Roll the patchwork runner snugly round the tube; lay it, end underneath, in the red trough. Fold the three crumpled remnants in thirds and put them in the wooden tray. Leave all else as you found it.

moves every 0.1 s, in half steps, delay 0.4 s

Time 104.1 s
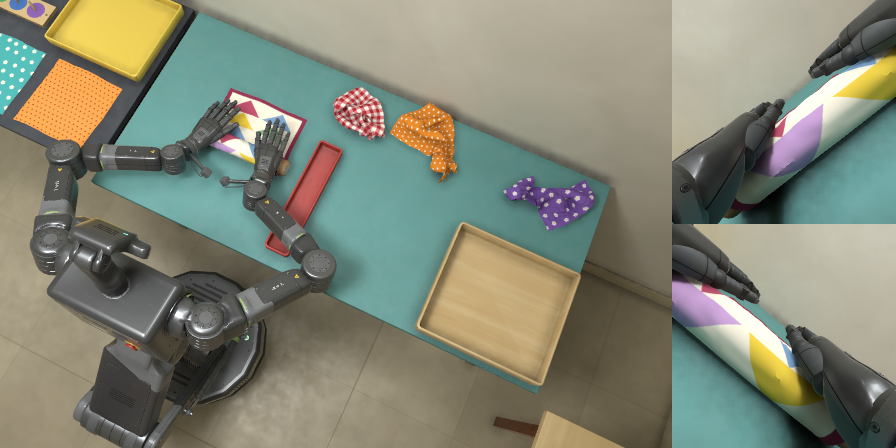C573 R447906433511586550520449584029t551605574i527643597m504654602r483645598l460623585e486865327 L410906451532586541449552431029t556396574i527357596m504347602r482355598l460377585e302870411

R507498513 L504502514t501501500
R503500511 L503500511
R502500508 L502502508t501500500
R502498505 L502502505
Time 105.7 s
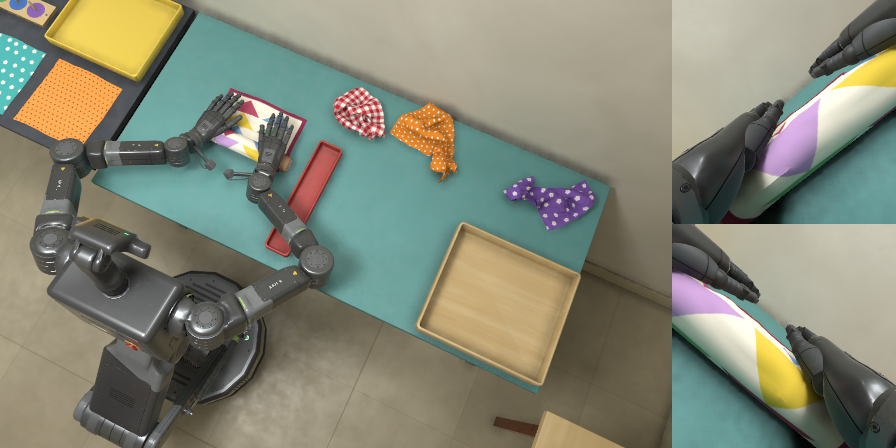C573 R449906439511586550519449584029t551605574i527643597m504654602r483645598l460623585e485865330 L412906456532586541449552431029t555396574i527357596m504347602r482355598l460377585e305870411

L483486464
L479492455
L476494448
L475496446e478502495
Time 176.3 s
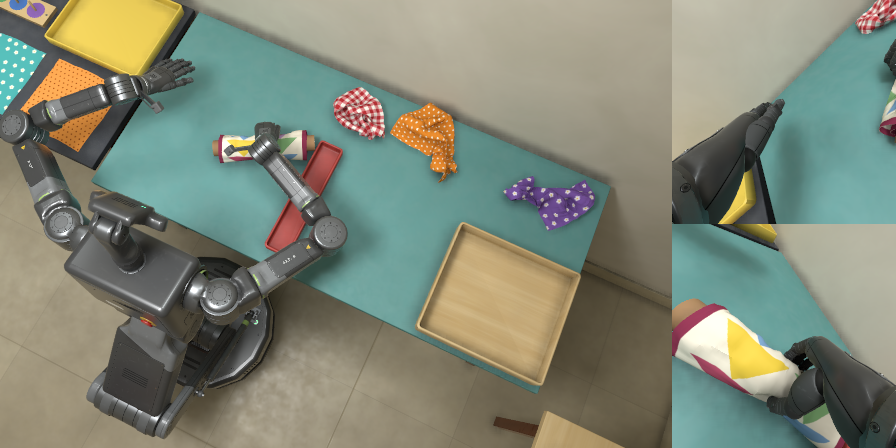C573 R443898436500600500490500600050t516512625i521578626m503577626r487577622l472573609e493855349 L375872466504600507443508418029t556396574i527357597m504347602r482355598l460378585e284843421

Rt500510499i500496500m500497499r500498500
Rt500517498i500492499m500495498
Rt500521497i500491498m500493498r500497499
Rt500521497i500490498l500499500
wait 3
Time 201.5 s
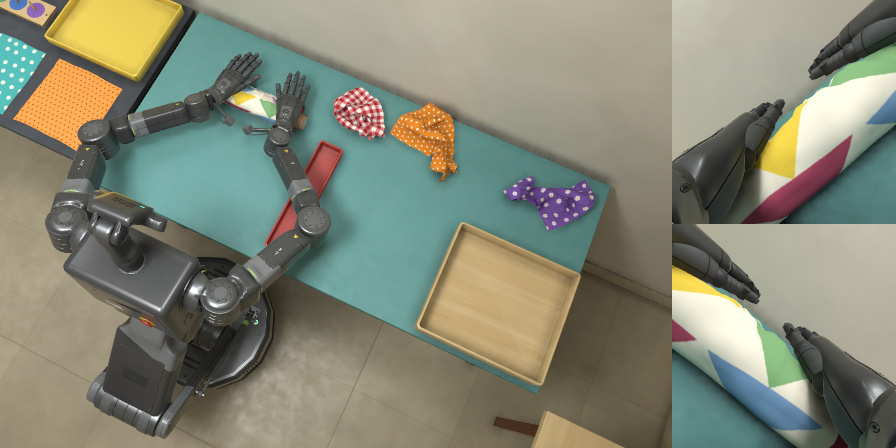C573 R462906475512586550519449584029t555604574i526644597m504653602r482645597l461621588e482865358 L425906493531586541448551432029t555396574i527357597m504347602r482355598l460378585e324870426

R492500482 L492502482
R493500483 L492502482
R493500483 L492502482t500501501
R493500483 L492504482
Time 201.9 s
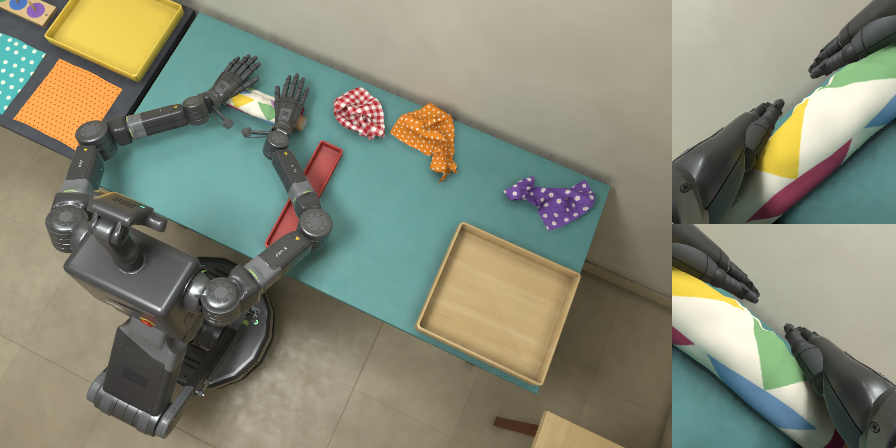C573 R461905472511586550520449584030t555604574i526644597m504653602r482645597l461621588e484865356 L424906490531586541448552432029t555396574i527357597m504347602r482355598l460378585e322871426

R493500483 L492504482t501501501
R493500483 L492502482
R492500485 L493504483
R492500485t500500501 L493504483t501500500
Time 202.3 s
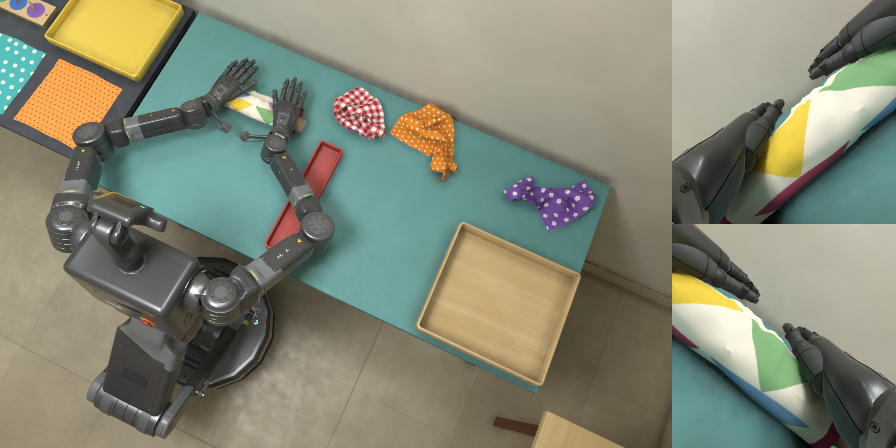C573 R459906469512586550519449584030t556604574i526644597m504653602r482645597l461621588e485866354 L422906487531586541448552432029t555396574i527357597m504347602r482355598l460378585e319872425

R492500482 L492502482
R492500482 L490504481t500500499
R493500483t497501500 L490504481t501500499
R495500484t496502500 L492504482t500500499
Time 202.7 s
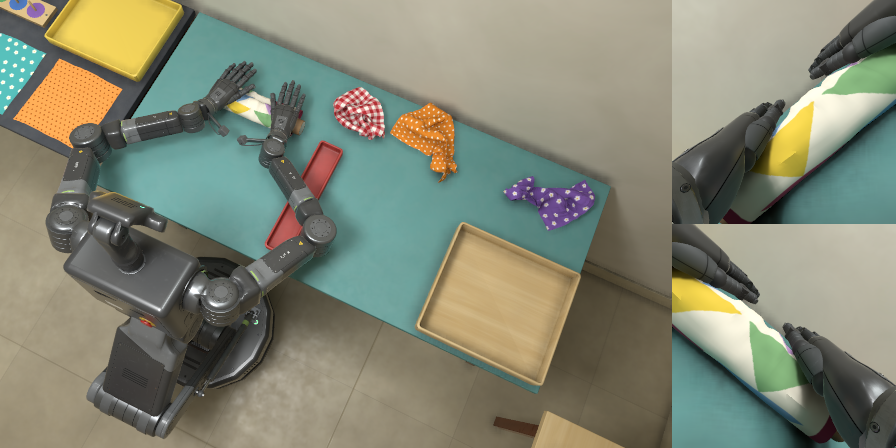C573 R458906466512586550519448583030t556604574i526644597m504653602r482645597l461621588e486867352 L421906484531586541448552432030t556397575i527357597m504347602r482355598l460378585e317873425

R493498483 L492504482
R493498483t501500500 L493502480
R492500482t501500500 L493502480
R493500483t501500500 L494502481
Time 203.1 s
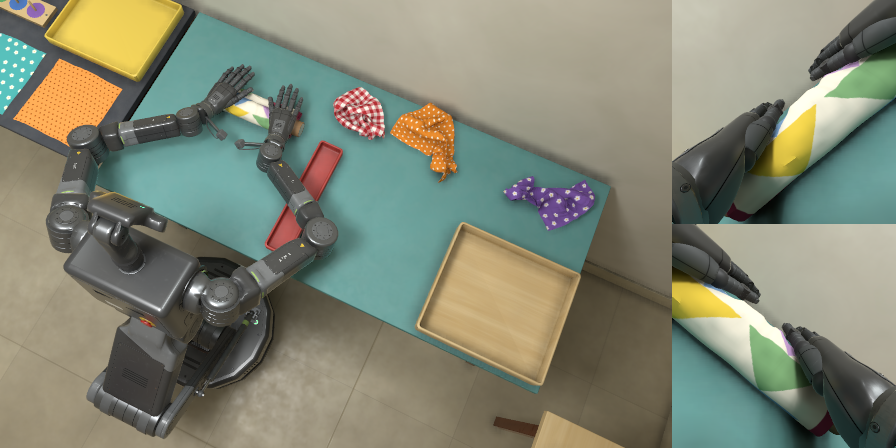C573 R456906463512586550519448584030t557603575i526644597m504653602r482645597l461621588e487868350 L419906481531586541448552432029t555396574i527357597m504347602r482355598l460378585e315873424

R492500482t499500500 L492502482t500500501
R491498484 L492500482
R491500484t497501500 L492500482
R493500483t496501500 L493502483
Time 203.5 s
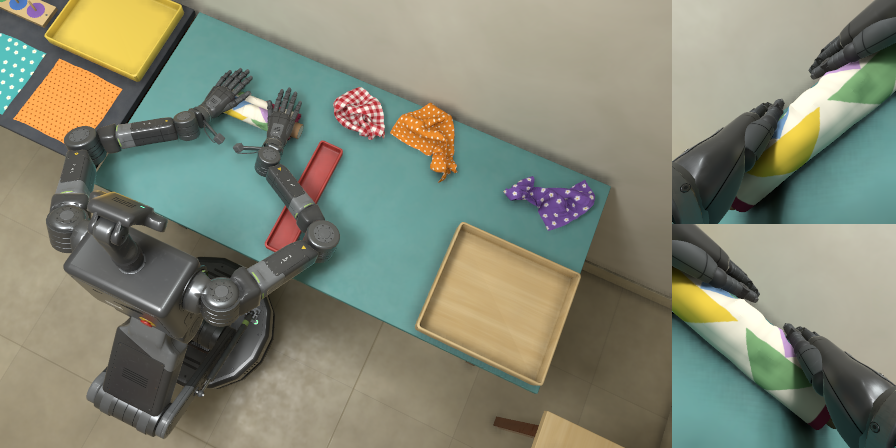C573 R455906460512586550519448583029t555604575i526644597m504653602r482645597l461621588e488869349 L418906478531586541448552432029t556396574i527357597m504347602r482355598l460378585e312874423

R493500483t499500500 L493502483
R493500483t503499500 L491502484
R492500482t505499500 L491502484
R492500482t504499500 L491502484
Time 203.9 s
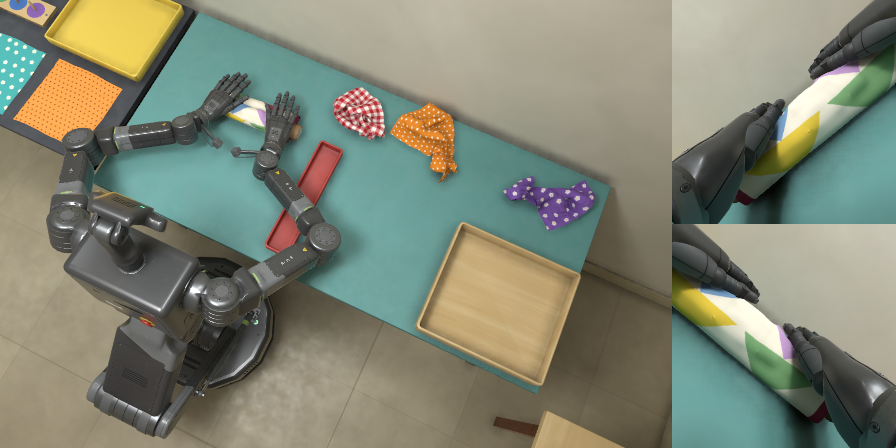C573 R454906457512586550519448583029t555604574i526644597m504653602r482645597l461621588e489870347 L416906474531586541448552432029t556396574i527357597m504347602r482355598l460378585e310875422

R491500484 L491502484
R492500485t503499500 L491502484
R491500484 L493502483
R491500484t503498500 L492502482
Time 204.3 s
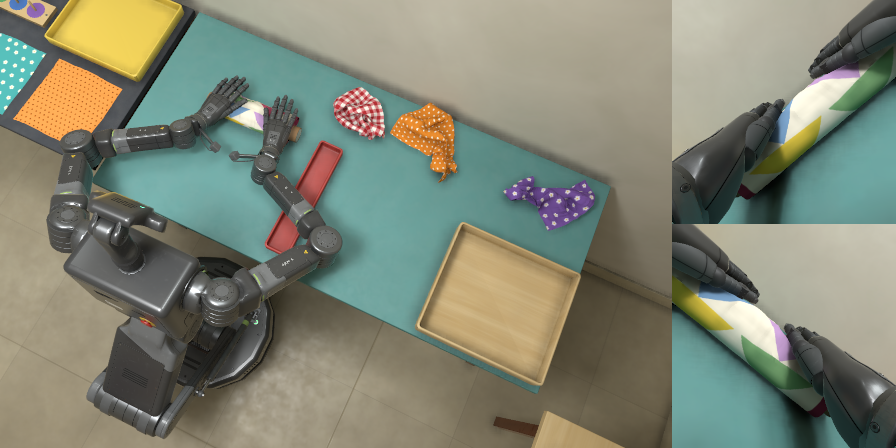C573 R452906453512586550519448583029t555604574i526644597m504653602r482645597l461621588e490871345 L415906471531585541448552432029t556396574i527357597m504347602r482355598l460378585e308876421

R492500482 L491502484
R493500483t499500501 L491502484
R493500483t498500501 L491502484
R492500485t497501501 L492502482
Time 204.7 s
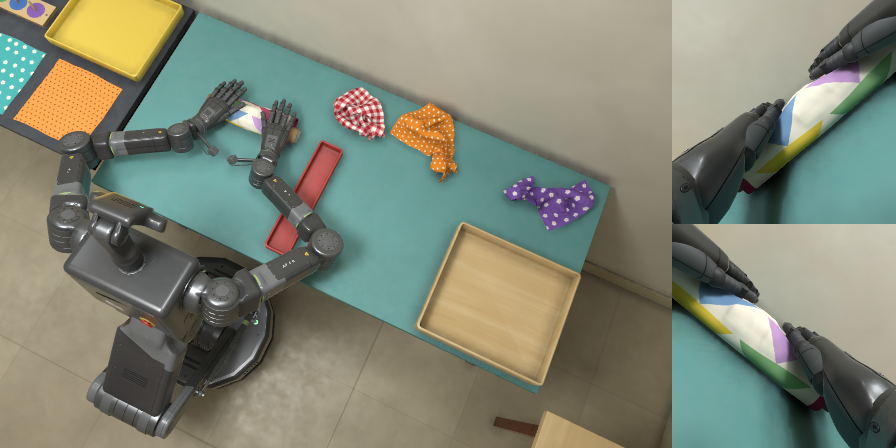C573 R451906450512586550519448583030t558603574i526644597m504653602r482645597l461621587e490872344 L413906468531585542448552432029t556396574i527357597m504347602r482355598l460378585e307877421

R493500483 L493502483t499500501
R493500483t498500501 L492502485
R493500483t498500501 L492500485t500501502
R492500485t498500501 L491502484t501501502
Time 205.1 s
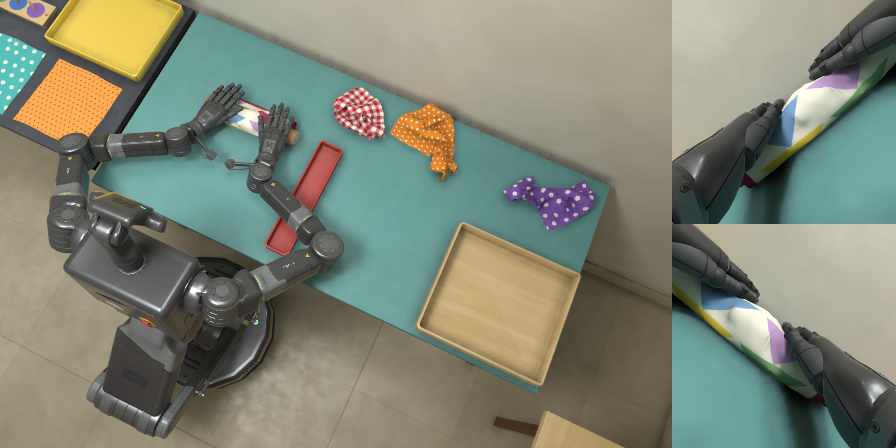C573 R449907447511586550519448583030t558603574i526644597m504653602r482645597l461621587e491873342 L412907465531585542448552432029t556396574i527357597m504347602r482355598l460378585e305878420

R493500483 L492502482
R493500483 L491502484t499501501
R493500483 L491502484
R492500485l500500499 L492502482
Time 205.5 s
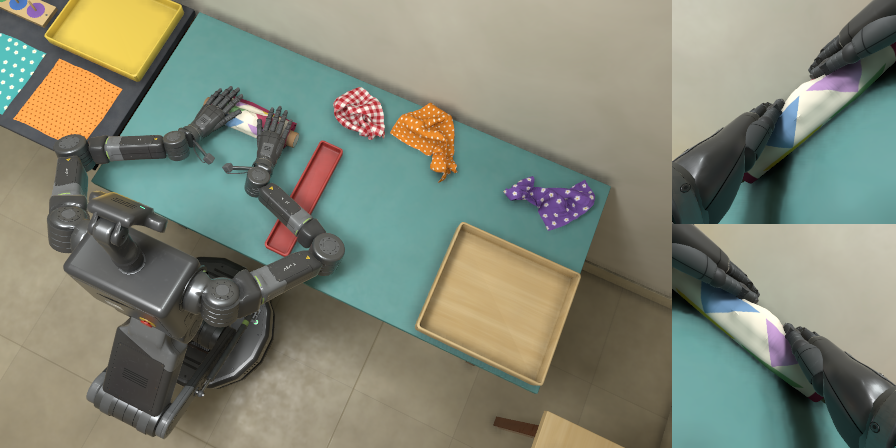C573 R448907444512586550519448583030t556604574i526644597m504653602r482645597l461622587e492873340 L411907462531585542448552432029t556396574i527357597m504347602r482355598l460378585e303878419

R493500483 L492502482
R492500482 L492502482t499500502
R492500482t499500501l500501499 L491502484
R491500484l499501498 L491502484
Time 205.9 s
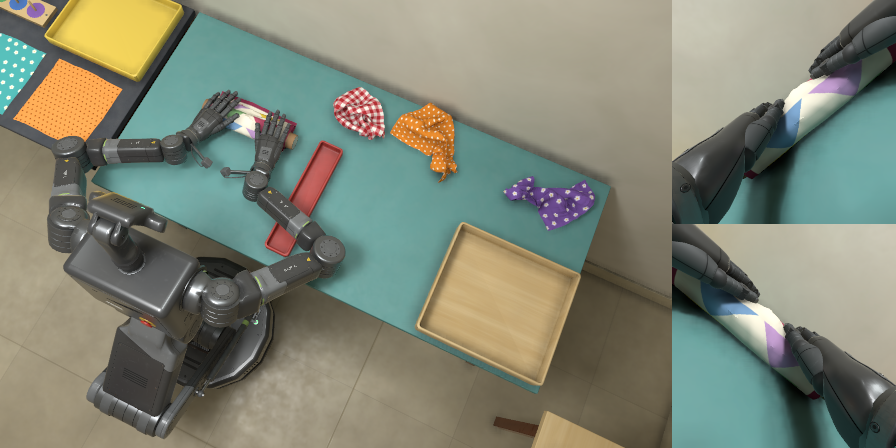C573 R446907441512586550519448583030t555604574i526644597m504653602r482645597l461622587e492874339 L409907459531585542448552432029t556396574i527357597m504347602r482355598l460378585e301879418

R492500485l499502497 L492500485
R492500485l499502496 L492500485t500501501
R492500482t501500500 L493500483
R492500482t501500499l499502496 L492502482
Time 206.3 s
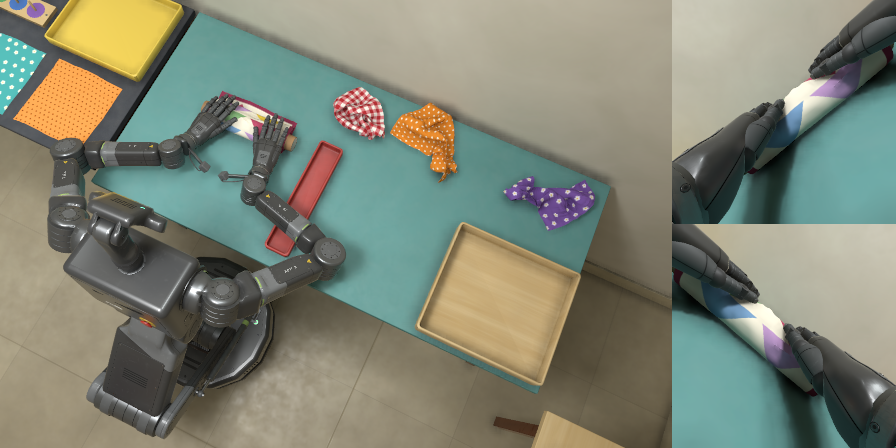C573 R445907437512586550519448583030t555604575i526644597m504653602r482645597l461621588e492875338 L407907455531585542448552432029t556396574i527357597m504347602r482355598l460378585e300880417

R492500482l500502495 L492500482
R492500485t501500499l500503494 L493498483t499500500
R492498485t499501500l500501496 L492498485t500499500
R493498483t501500500l500499501 L493500483t500499499
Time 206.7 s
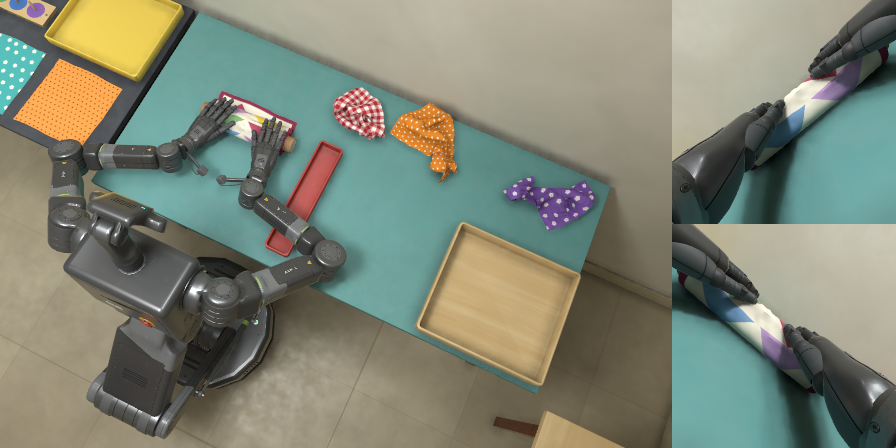C573 R444907434512586550519448583030t555604575i526644597m504653602r482645597l460622587e492876336 L406908452531585542448552432030t556397575i527357597m504347602r482355598l460378585e298881416

R493498483t499500500l500500501 L493502483
R494500486 L494502486
R494500490l500499502 L494502490
R495500493 L495502493
